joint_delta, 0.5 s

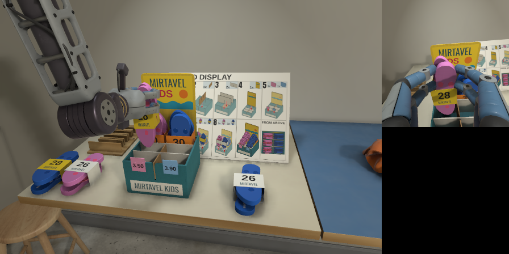R joints 4 46 122 110 75 -76, 770 192 263, 44 88 -19, 89 -45 -4, 33, tips 19 -23 145, 18 25 145, -18 25 145, -18 -26 146. Torso joints 525. Base. Camera 729 -498 475, 22 89 -41, 97 -25 -4

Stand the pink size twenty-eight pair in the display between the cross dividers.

R499521496505510486485t500507498i500485495m500488497r500516495 B500500500
